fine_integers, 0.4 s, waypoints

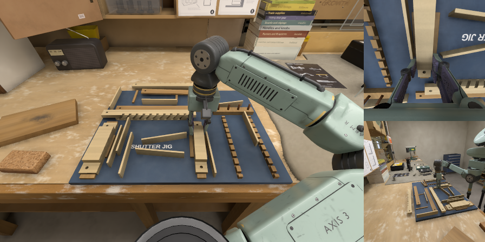R 603 -56 50, 1 3 -100, 0 100 3, 33. Base. Head 0 44. Camera 238 0 431, 72 0 -69, 0 -100 0
60272,-5561,4977,-16,31263,513,3327,0,0,0,10,7671

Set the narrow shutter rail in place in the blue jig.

60338,-5372,4496,-14,31365,-63,1979,-9,-26,-3,22,7669
